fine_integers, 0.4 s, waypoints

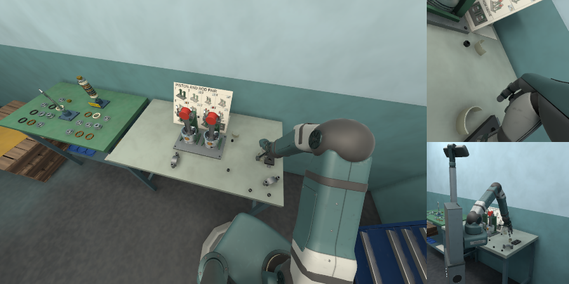R 543 276 87, 17 -16 -97, 68 73 0, 47, tips 15 4 124, 15 89 126, 6 43 74. Base. Head 40 55. Camera -5 219 842, 44 37 -82, 64 -77 0
54284,27649,8710,10749,27145,-1258,4722,1550,410,12434,1504,8925,12566,621,4340,7404,0,0,0,6987,9612

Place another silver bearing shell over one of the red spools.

54279,27737,3135,10597,27118,-1311,4723,1498,359,12435,1509,8931,12564,623,4341,7416,-2,0,0,6981,9612
